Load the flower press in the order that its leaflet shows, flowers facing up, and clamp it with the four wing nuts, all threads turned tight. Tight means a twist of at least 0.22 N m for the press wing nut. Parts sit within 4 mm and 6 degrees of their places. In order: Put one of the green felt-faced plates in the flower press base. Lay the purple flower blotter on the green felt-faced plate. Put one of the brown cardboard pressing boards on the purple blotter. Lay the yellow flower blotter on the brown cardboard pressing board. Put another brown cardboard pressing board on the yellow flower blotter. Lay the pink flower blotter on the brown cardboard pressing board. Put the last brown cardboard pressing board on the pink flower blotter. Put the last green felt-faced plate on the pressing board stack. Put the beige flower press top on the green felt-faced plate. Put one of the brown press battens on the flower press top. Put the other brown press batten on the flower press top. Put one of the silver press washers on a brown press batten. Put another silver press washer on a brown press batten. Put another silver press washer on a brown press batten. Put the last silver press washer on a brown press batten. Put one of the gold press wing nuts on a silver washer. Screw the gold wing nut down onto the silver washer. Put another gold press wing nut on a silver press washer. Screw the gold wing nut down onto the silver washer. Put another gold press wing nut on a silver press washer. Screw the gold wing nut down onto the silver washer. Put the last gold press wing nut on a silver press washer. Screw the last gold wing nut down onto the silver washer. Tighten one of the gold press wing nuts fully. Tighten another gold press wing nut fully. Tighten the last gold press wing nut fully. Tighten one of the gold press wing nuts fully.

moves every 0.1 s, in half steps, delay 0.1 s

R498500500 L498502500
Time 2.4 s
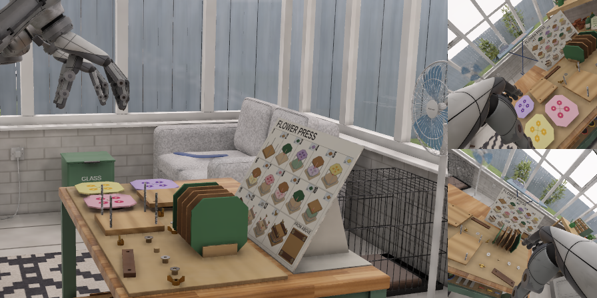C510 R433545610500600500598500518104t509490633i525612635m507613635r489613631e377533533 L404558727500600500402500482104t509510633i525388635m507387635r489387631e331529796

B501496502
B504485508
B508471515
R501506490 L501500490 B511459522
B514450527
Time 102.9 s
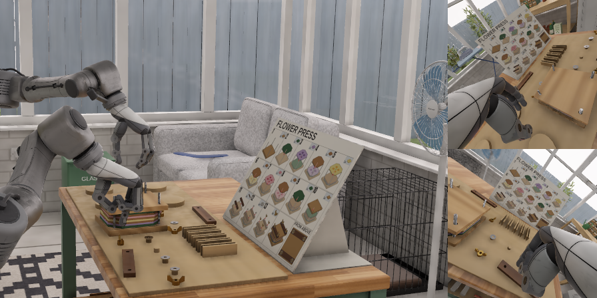C510 R451606604501600502597498523000t523548587i519551634m507547580r489543571e406581518 L439595705488599494402489517038t514476634i525422635m506422635r489422631e336557756

L458512580501534490500t500502500i500501500m500501500r500501500
L458514582502534492500t500500501i500501500m500501500r500501500
L458514582502534492500t500493499i500504500m500502500
L460514582502534492500t500501500i500499500m500500501
L462512578502532492500t500501500i500499500m500500501
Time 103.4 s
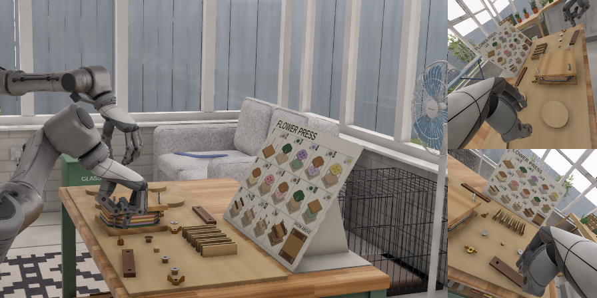C510 R452606602500600501598500521000t523548587i519551634m507547580r489543571e406580517 L428598727496600498412497547029t515471634i525427635m506425635r489424631e320553763

L465512568502530494500m500499500
L473510553502524496500
L484506531500512498500
hold
hold
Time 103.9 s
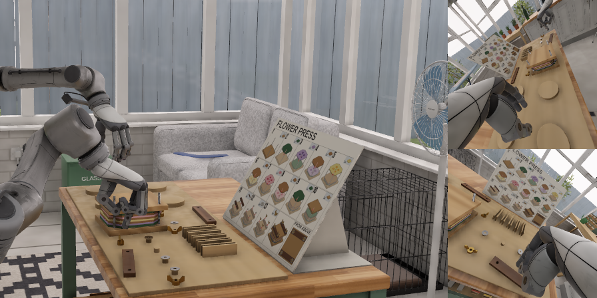C510 R452606602500600501598500521000t523548587i519551634m507547580r489543571e405580517 L422600741501600499423501564034t514474634i525425635m506424635r489424631e315552765

hold
Rt500500504i499506502
Rt497497523i497523505
Rt492477543i497538504
Rt489452541i499546500
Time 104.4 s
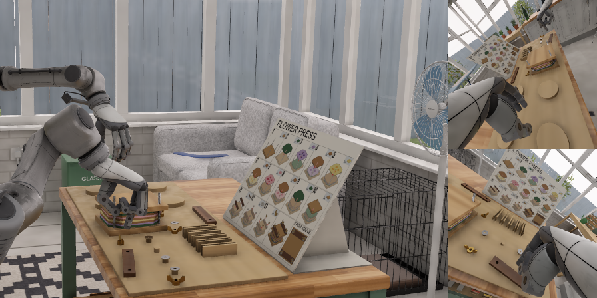C510 R452606602500600501598500521000t521547602i517565638m507547580r489543571e406580517 L422600740500600500423500563034t514474634i525425635m506424635r489424631e315552765

Rt490450523i500541496
Rt494465504
Rt498485498
Rt499494498
Rt500499500i500501500
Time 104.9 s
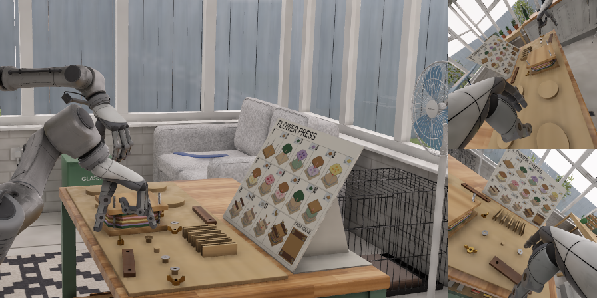C510 R452606602500600501598500521070t509492634i516610635m507547580r489543571e406580517 L422600740500600500423500563034t514474634i525425635m506424635r489424631e315552765

R498512498t501504500i500496500e480492465
R502526494500502498500t501508501i500493501e474498461
R505542488500506496500t502510500i500491500e466508458
R507552484500508494500t502510500i500490500
R505552486500508496500t502510498i500490497
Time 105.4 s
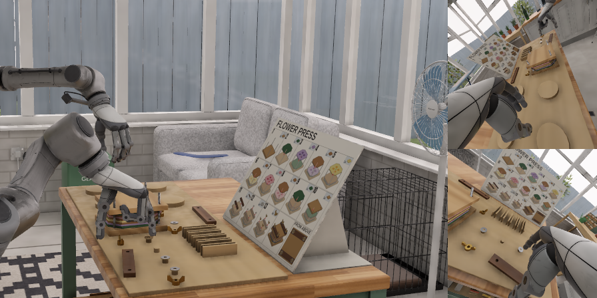C510 R453613599502600501598498518057t510501634i516601636m507547580r489543571e402583515 L422600740500600500423500563034t514474634i525425635m506424635r489424631e315552765

R502544494t502510495i500490494
R498530500t503510492i500490491
Rt503510490i500490491
Rt502510493i500491494
Rt501508496i500496497
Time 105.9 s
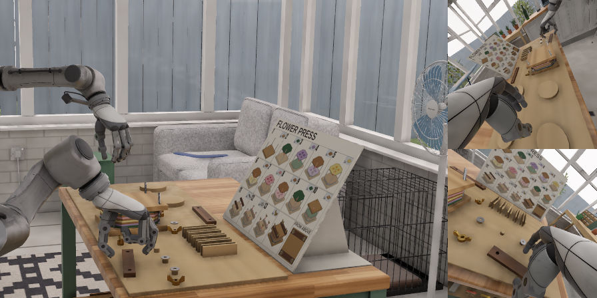C510 R454621598503600501599497516031t514518624i516583625m507547580r489543571e399586514 L422600740500600500423500563034t514474634i525425635m506424635r489424631e315552765

Rt500500499i500497499
Ri500498500
Rt500498500i500498500
Rt500502500
Rt501504500
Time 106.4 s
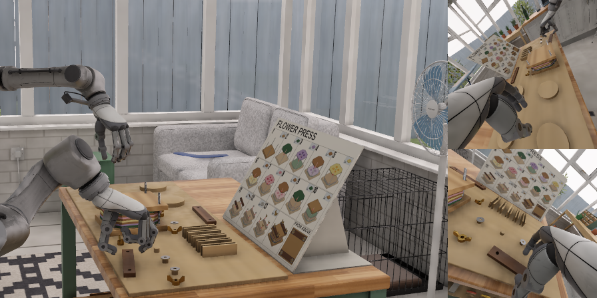C510 R454620598503600501599497516027t515519622i517578623m507547580r489543571e399586514 L422600740500600500423500563034t514474634i525425635m506424635r489424631e315552765

Rt500502500i500498500
R498510504500500498500t500505499i501493498m500500498r500500498
R498526504t500499500i500499500m500501500r500500499
R498532504t500501500i500502500m500500501r500500501
R498524502i499504501m500500501r500500501
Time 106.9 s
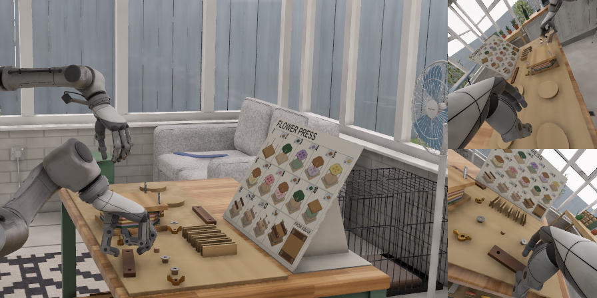C510 R454624598503600501599497516022t515523622i517575623m507547579r489543570e397588515 L422600740500600500423500563034t514474634i525425635m506424635r489424631e315552765

R498520502
R496518502
R496512502
Rt500500501
hold
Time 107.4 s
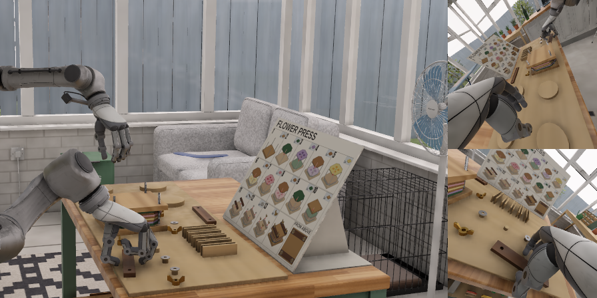C510 R454627598504600501599496516022t515524621i517578623m507547580r489543571e396590515 L422600740500600500423500563034t514474634i525425635m506424635r489424631e315552765

L500504502
Rt500499502
Rt500503501i500497500
R498504502t501504501i501496500
Ri501495500
Rt501504501i501496501
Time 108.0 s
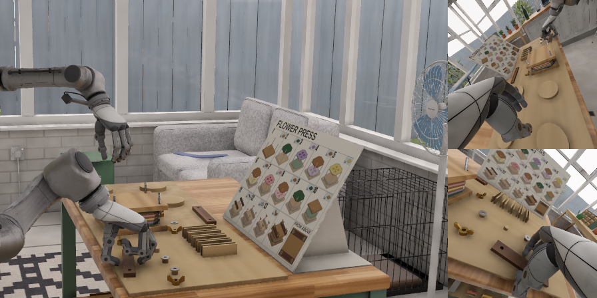C510 R454627598503600501599497516020t515525622i518574623m507547580r489543571e396589515 L422600740500600500423500563034t514474634i525425635m506424635r489424631e315552765

Ri500496500
Rt501505500i500495500
Rt501505500i500495500
R498500504i501495500
R498490504t501505500i501495500
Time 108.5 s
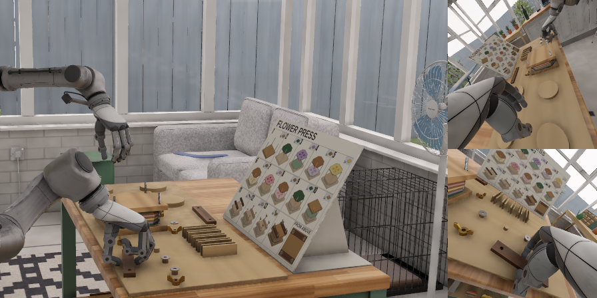C510 R454627598503600501599497516012t516529622i518568624m507547580r489543571e397589515 L422600740500600500423500563034t514474634i525425635m506424635r489424631e315552765

R496476502t501505500i501495500
R496462502t500502500i500498499e502470470
R497452516500498500500t500505499i500495497m500500497r500500497e513468481
R500444540500496500500t500507498i501492496e524472503
R501452568500494500500t500507498m500500496r500500497
